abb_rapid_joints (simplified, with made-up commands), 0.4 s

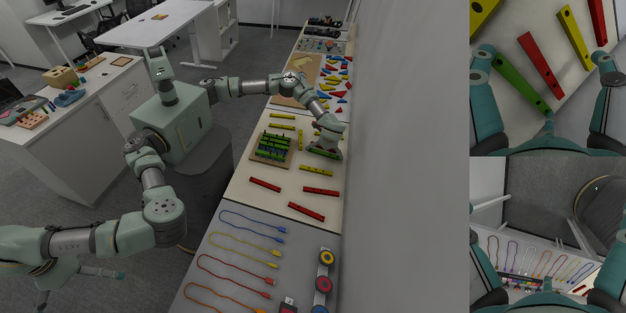R joints 106 24 66 111 26 126 -94, 165 -587 197, 0 0 -100, 0 100 0, 142, tips 0 -108 127, 96 55 129, -96 55 129. L joints 99 30 -115 68 -136 114 93, 605 368 35, -3 51 -86, -5 86 51, 142, tips 0 80 146, 80 -41 142, -81 -41 141. Torso joints 248. Base. Camera 621 -488 838, -36 55 -75, 87 49 -5
T_ROB_R: MoveAbsJ [105.5,23.9,65.8,110.8,25.5,126.2,-94.3], v10, fine, tool0;
T_ROB_R: g_MoveTo 142.1;
T_ROB_R: Set_thumb [0.0,-108.1,127.4];
T_ROB_R: Set_index [95.7,55.2,128.7];
T_ROB_R: Set_middle [-95.7,55.2,128.7];
T_ROB_L: MoveAbsJ [98.8,30.0,-115.4,68.0,-135.8,113.5,92.9], v10, fine, tool0;
T_ROB_L: g_MoveTo 142.1;
T_ROB_L: Set_thumb [0.0,79.8,145.8];
T_ROB_L: Set_index [80.2,-40.8,141.7];
T_ROB_L: Set_middle [-80.7,-41.5,141.1];
Set_torso [248.3];
Set_base [0.0,0.0,0.0];

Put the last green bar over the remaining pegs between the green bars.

T_ROB_R: Set_thumb [0.0,-108.8,126.7];
T_ROB_R: Set_index [95.9,55.4,128.4];
T_ROB_R: Set_middle [-95.9,55.4,128.4];
T_ROB_L: MoveAbsJ [107.4,31.8,-116.9,74.0,-134.7,116.7,86.2], v200, fine, tool0;
T_ROB_L: Set_thumb [0.0,80.1,146.0];
T_ROB_L: Set_index [65.5,-37.9,147.6];
T_ROB_L: Set_middle [-66.7,-38.5,146.4];
Set_base [0.0,-0.1,0.0];
